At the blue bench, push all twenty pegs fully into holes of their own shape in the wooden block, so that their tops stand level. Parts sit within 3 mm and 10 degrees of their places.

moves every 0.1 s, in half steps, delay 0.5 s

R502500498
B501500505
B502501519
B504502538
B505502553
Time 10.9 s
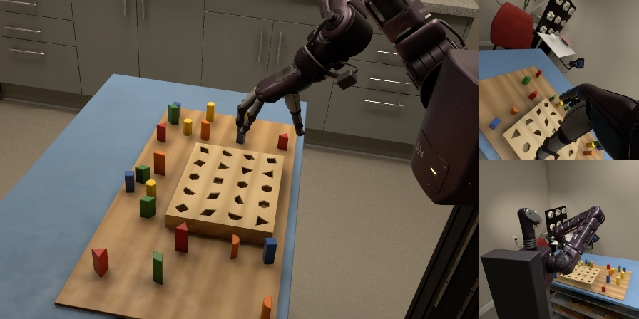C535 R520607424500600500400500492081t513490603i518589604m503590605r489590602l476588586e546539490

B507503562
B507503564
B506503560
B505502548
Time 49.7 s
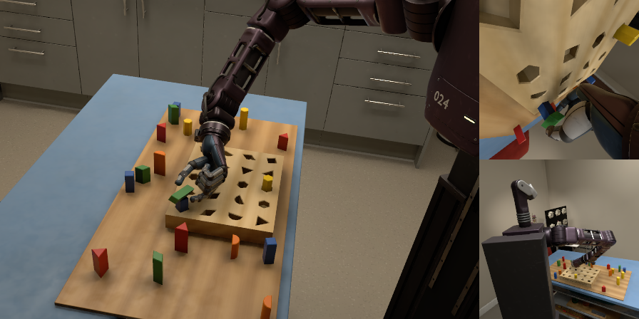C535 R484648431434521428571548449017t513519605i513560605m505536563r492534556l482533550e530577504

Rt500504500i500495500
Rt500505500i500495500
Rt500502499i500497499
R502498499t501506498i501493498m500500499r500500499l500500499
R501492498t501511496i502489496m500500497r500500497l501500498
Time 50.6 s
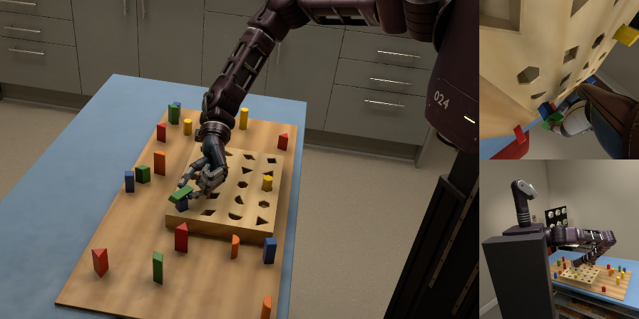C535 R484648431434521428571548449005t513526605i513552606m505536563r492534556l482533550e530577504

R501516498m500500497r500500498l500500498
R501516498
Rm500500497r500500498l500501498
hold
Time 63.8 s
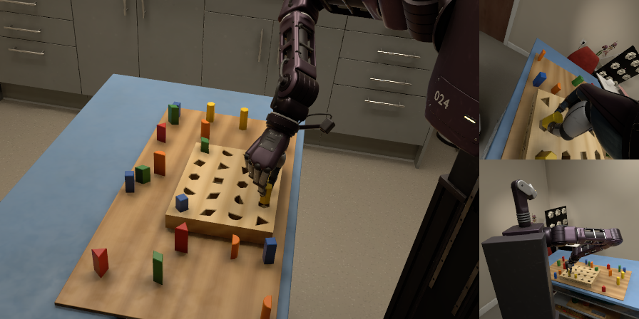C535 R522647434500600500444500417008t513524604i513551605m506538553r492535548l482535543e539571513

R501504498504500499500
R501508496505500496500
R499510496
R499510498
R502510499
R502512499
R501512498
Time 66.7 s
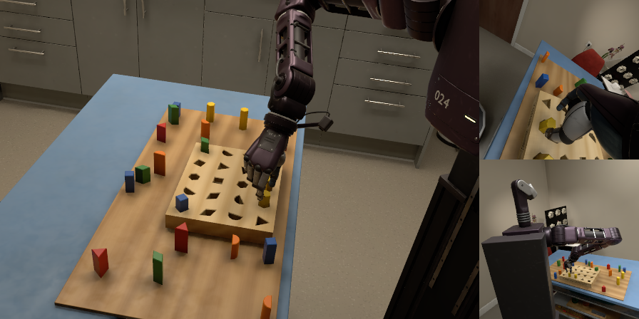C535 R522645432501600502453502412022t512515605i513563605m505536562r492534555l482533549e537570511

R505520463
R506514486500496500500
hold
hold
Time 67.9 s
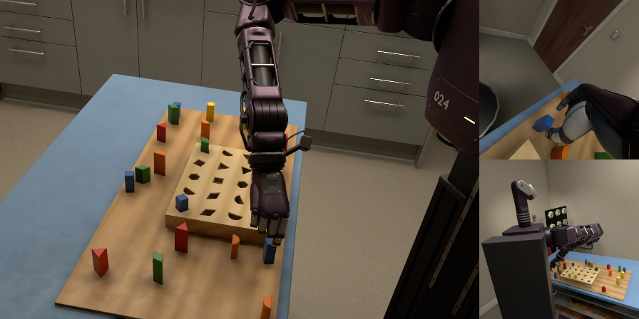C535 R524649405500600500516500401020t512516605i513562605m505536562r492534555l482533550e514570483

Rt500505500i500494500
Rt500503499i500497499
R502496499t501507498i501493498m500500499r500500499l500500499
R502478499t501512496i502489496m500500497r500500497l500500498
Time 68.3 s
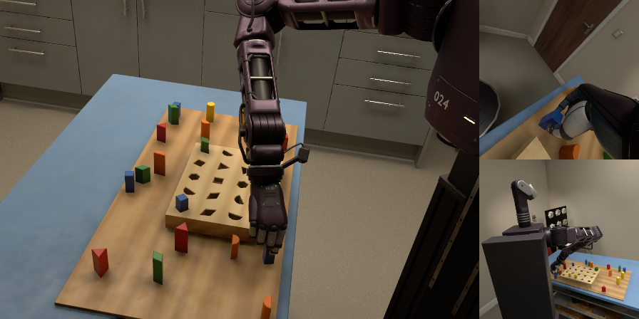C535 R524655405500600500516500401010t512523605i513556606m505536562r492534555l482533550e515574482

R502456499t501513496i502488496l501500498
R502434508500502500500t501514496i502487496m500500497l501500498
R503422522t501513496m500500497r500500498l501500498
R505430551500502500500r500500498l500500498
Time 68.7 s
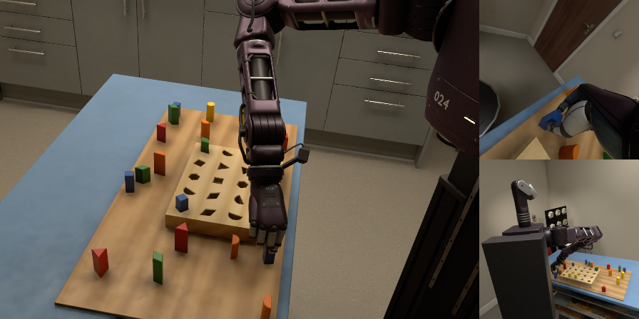C535 R524655405500600500516500401007t512525605i513552606m505537562r492534555l482533550e515574482

R507450579500502500500m500500497r500500498l500500498e554464590
R509472600500504500500e577484602
R510488610m500500498r500500498l500501498e597500606
R509496614502502499500i502487495m500500498r500500498
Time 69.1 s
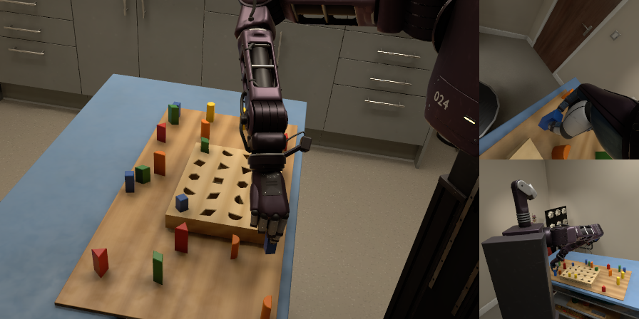C535 R524647405500600500516500401006t513526604i513552606m505537559r492534553l483533548e515569485

R508500615502502499500
R508502610502502499500m500501498r500501498l500501499
R507504613501504498500
R507506613
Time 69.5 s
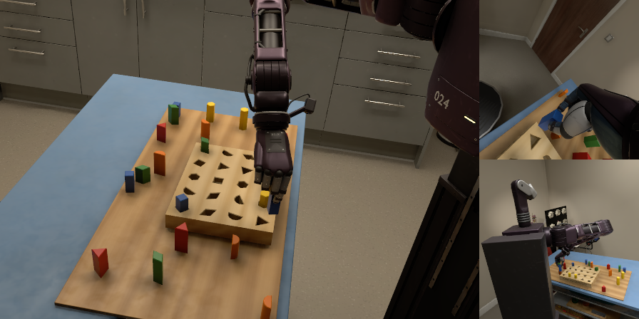C535 R525635420499600499514500401006t512526604i513552606m505537556r492534550l482533545e525561502

R506510609502502499500e593500530
R504522597502502499500i502487496r499501499l500501500
R504534576
R503540545502502499500
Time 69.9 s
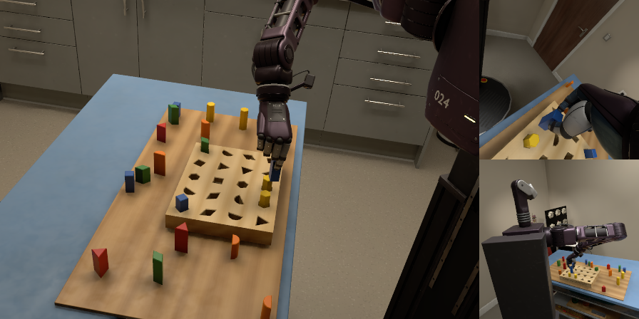C535 R526635444499600500512500401006t512526604i513551605m505537554r492534548l482534544e548561519

R499536517
R499522502
hold
hold
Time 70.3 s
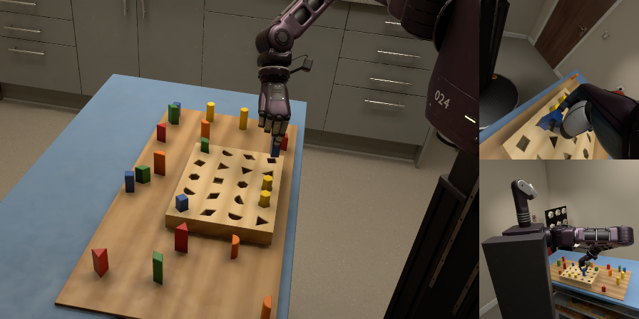C535 R528637467500600499510499400006t512526604i513552605m505538553r492535547l482535543e567561526

hold
R499500498
R499502498496500501500
R500506500e491496498
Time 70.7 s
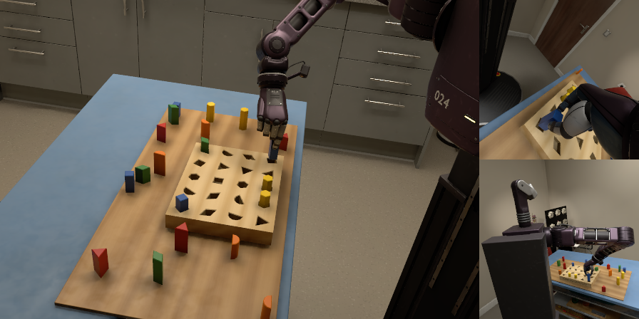C535 R528644473500600500509500400006t512526604i513552606m505538553r491536547l482535543e567561526

R500510500
R499512498
R499510498
R501510498
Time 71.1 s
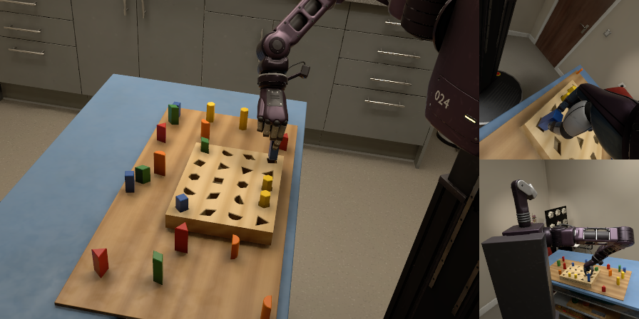C535 R528644473500600500509500400006t512526604i513552606m505538553r491536547l482535543e566561526

R501510498
R499512498
R499512498
R499512498e482496497
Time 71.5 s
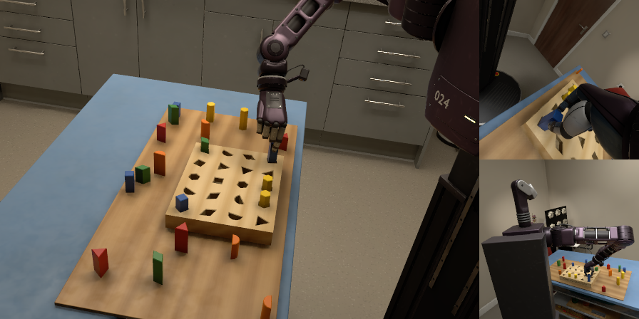C535 R528646473499600498509498400006t512526604i513552606m505538553r491536547l482535543e565561526

R501510498
R501510498
R499510498
R501508498
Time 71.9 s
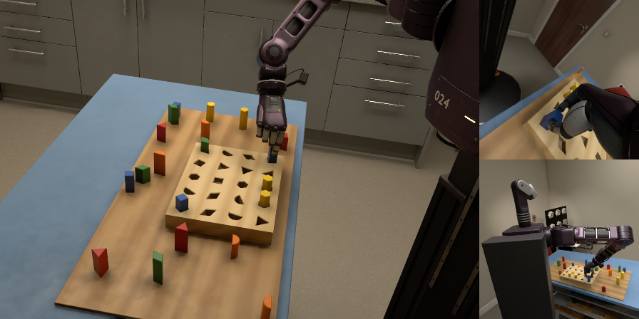C535 R528649473499600498509498400006t512526604i513552606m505538553r491536547l482535543e563561525

R501504498
hold
hold
Rt501506498i501493498
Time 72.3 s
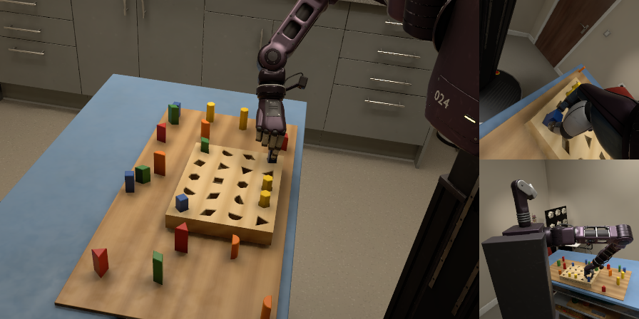C535 R528651473499600498509498400006t512526604i513552606m505538553r491536547l482535543e560561525

R501498498499500498500t501500500i500499500
R501496498t500498500i500502500
R499496498t500496500i500504500
R499498498t500490500i500511500m500500502r500500501l500500501
R499500498t500490500i500512500m500501503r500497503l500498504
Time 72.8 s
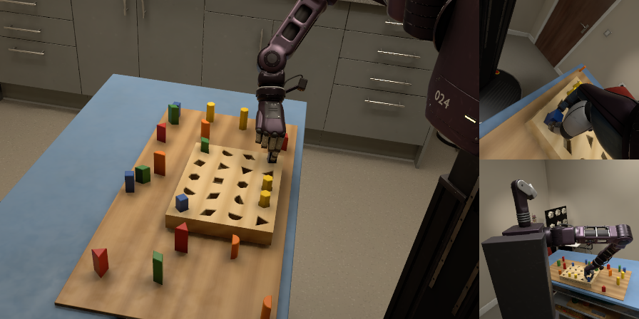C535 R528652473499600498509498400006t512526604i513552606m505538553r491536547l482535543e559561524

Rt500494500i500507500m500500505r500498505l500499503
R501494498i500502499m500500505r500499503l501498504
R500478500m500499504r500500502l501499503
R499462504500504500500m500499504r500500502
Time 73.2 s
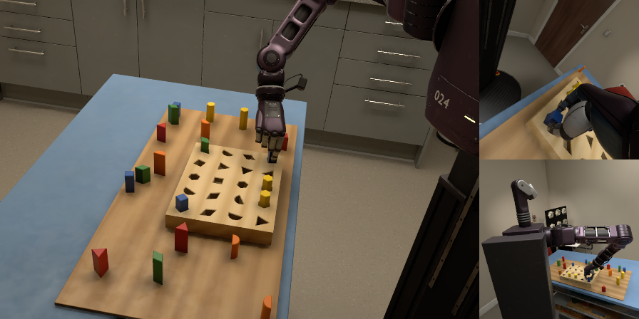C535 R528652473500600498509498400012t512522604i513555606m505538553r491536547l482535543e560561524

R492456521500512500500m500499503
R486458544500520500500r500500502l500500502
R475470570500528500500
R470484586502532499500r500500502
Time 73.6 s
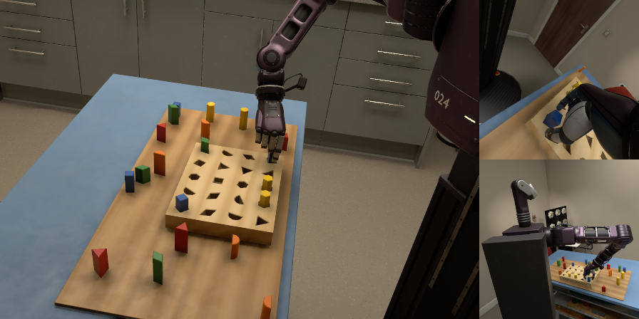C535 R528651473500600498509498400024t512515605i513564605m505538559r491534551l482533547e560561524

R466496596502534499500
R464504596502536499500
R464508596502536499500
R466508596504534501500
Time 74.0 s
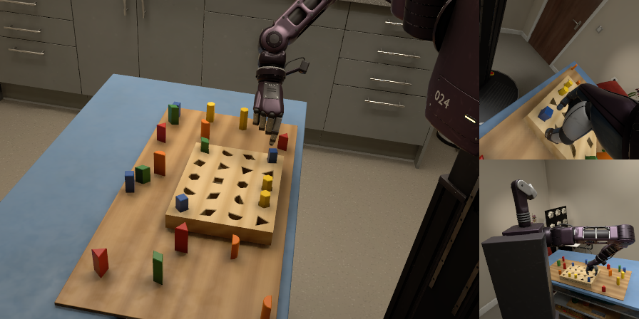C535 R526642480500600498498498400023t512515605i513564605m505537562r491533554l482533550e568558527

R472510586504528501500
R474512573502524499500
R481514548502514499500
R490516528
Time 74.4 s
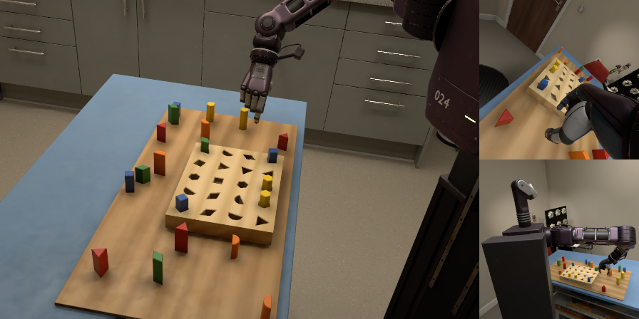C535 R519642501500600498473498404023t512515605i513564605m505537562r491533555l482533550e574558528

R495510510
hold
hold
hold
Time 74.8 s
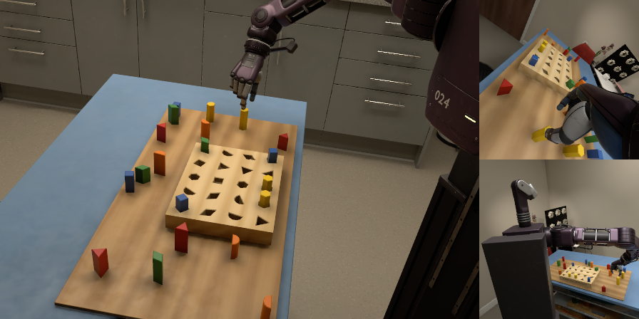C535 R513644518500600499455499411023t512515605i513564605m505537562r491533555l482533550e572560527

R501500498
R501504498500502500500t501505500i500496500
R501522496500508500500
R498540494500512500500t500505500i500496500
R499534496500510500500t500504500i500496500
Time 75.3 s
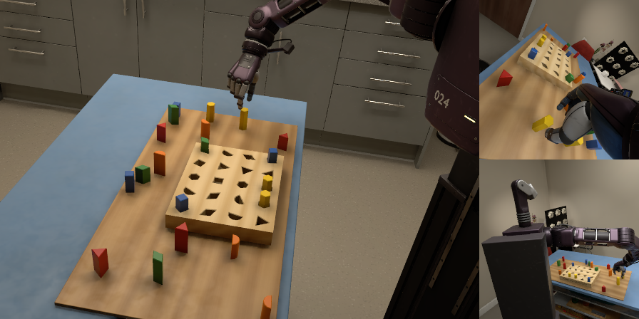C535 R512646520500600500455500411023t512515605i513564605m505537562r491533555l482533550e570562527

R499518498t500504500i500496500
R501506498t500504500i500496500
Rt500505500i500496500
Rt500504500i500496500
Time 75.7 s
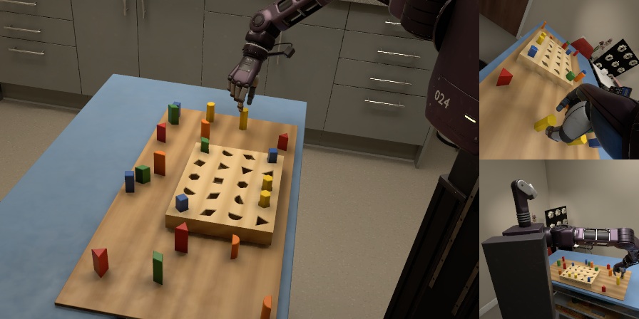C535 R512648520500600500452500412019t513518605i513561605m505537562r491533555l482533550e569562527

Rt500505500i500496500
Rt500502499i500499499
R499494496t500506498i501495498m500500499r500500499l500500499
R500478494t501510496i502490497m500500497r500500497l501500498
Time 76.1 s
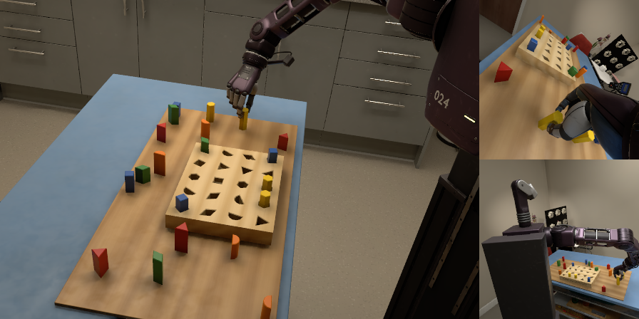C535 R512653520500600500449500414011t513523605i513556605m505537562r491533555l482533550e566564526

R498460486500502500500t501511496i502489497
R488448462500506500500t501510497m500500497r500500498l501500498
R476446436500510500500i501490497m500500497r500500498l501500498
R465452412500512500500r500500498
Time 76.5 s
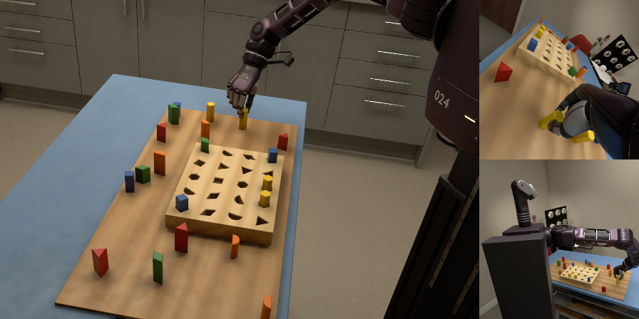C535 R512653520500600500449500414008t513525605i513555605m505537562r491533555l482533550e566564526

R459464400500514500500m500500497r500500498l500500498
R457472392500514500500
R459476393500514500500m500500498r500500498l500500498
R461476391500514500500
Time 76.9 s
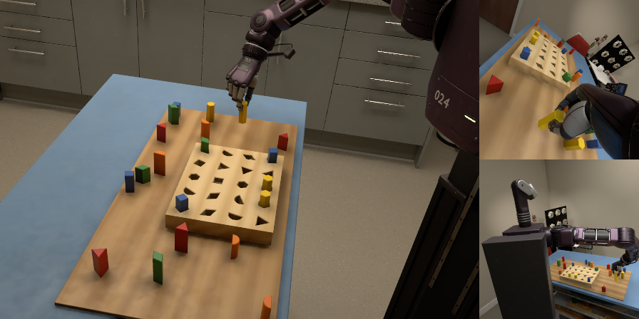C535 R510645515500600500446500416006t513527604i514554605m505537558r492533552l482533548e571561527

R461476391498516501500m500501498r500501498l500501498
R459476391498516501500
R459478391500516500500
R461488397500516500500
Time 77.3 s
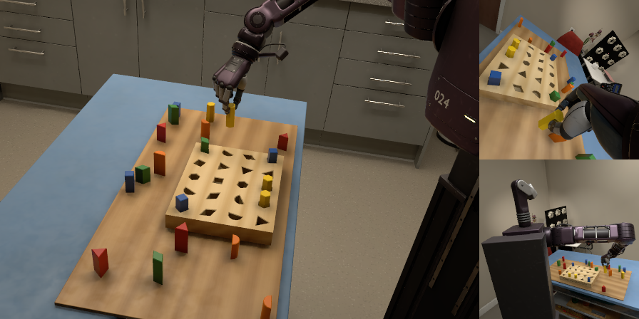C535 R502638495500600500439500421006t513527604i514554605m505537555r492533550l482533546e568556527

R462502403500516500500
R470526421500512500500r500501499l500501499
R480544448500508500500
R492548473
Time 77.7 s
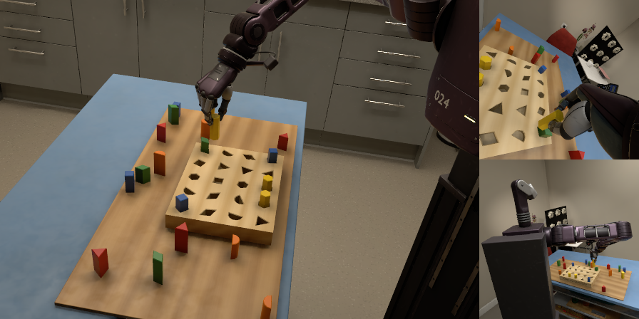C535 R493633473500600500431500428007t513527604i514554605m505538553r492534548l482534544e558557524

R500538492499502502500
R504520499r500501500
hold
hold
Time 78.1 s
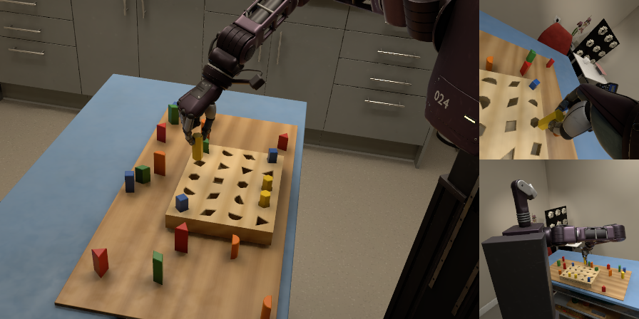C535 R486636455500600500424501435007t513527604i514554605m505538553r492535547l482534543e544564517

R501500498
hold
R502502499501504502500
R502504501499506502500
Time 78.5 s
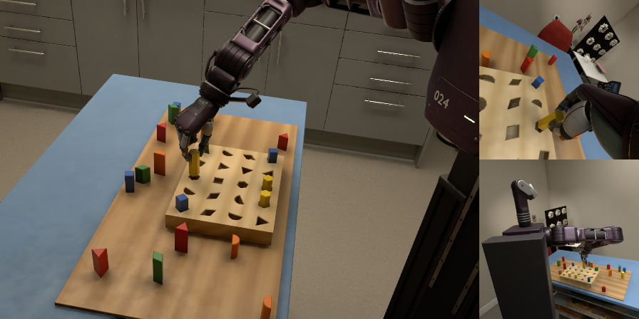C535 R485643453500600500423500436007t513527604i514554605m505538553r492535547l482535543e540568514

R504504501499508504500
R502504499499506504500
R502506499499504502500
R501510498
R501512498
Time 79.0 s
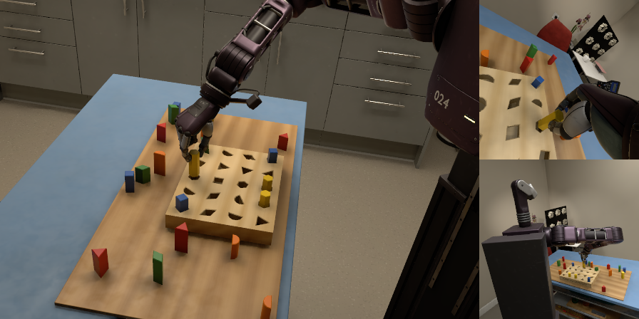C535 R486643453499600500422499437007t513527604i514554605m505538553r492536547l482535543e540568514

R502512499
R502510499
R501510498
R501512498
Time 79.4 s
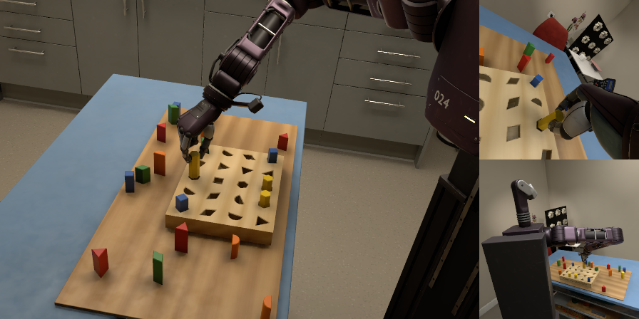C535 R486644453497600499420497440007t513527604i514554605m505538553r492536547l482535543e541568514

R501512498
R501510498
R501510498t502510497
R502512499
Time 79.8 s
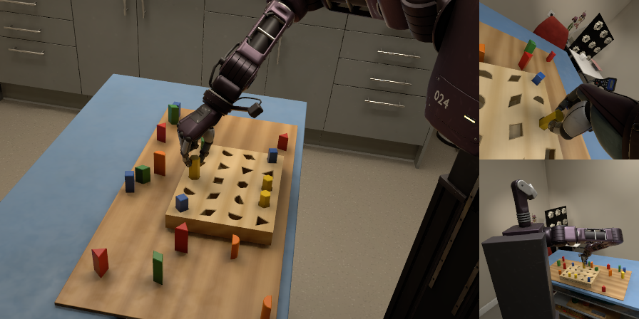C535 R486647453497600499420497440007t513527604i514554605m505538553r492536547l482535543e541570514

R502512499
R501510498
R501510498
R501508498
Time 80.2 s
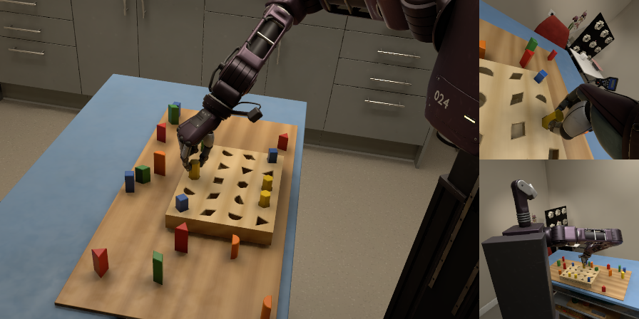C535 R486649453497600499420497440007t513527604i514554605m505538553r492536547l482535543e540571513

hold
hold
Rt501507498i500493498
R499500498t500502500i500498500
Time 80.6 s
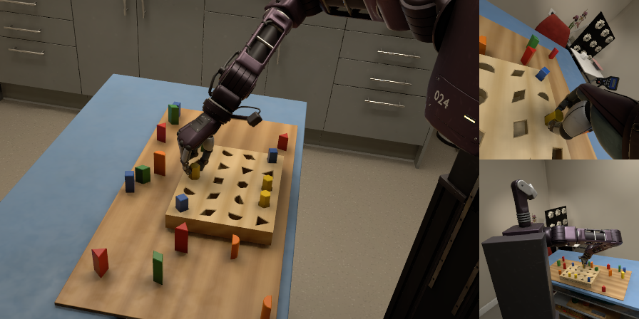C535 R486652453497600499420497440007t514526604i514554605m505538553r492536547l482535543e540572513

R500498500t500499500i500501500
R502496499t500497500i501503500
R501500498t500494500i500506500
Rt500491500i500508500m500499504r500498502l501498502
Ri500505500m500498506r500498505l500498505
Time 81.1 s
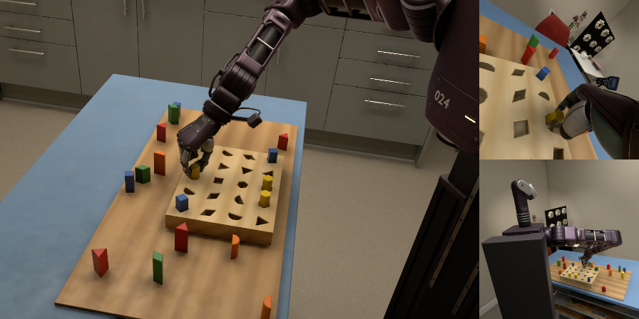C535 R486652453497600498420496440007t513526604i513554605m505538553r492536547l482535543e539573512

R502494499i500502500m500499506r500499504l500499503
R500478500500502500500i499501500m500500505l500500502
R495462497500506500500r500500502l501500501
R477456494502514499500m500500502
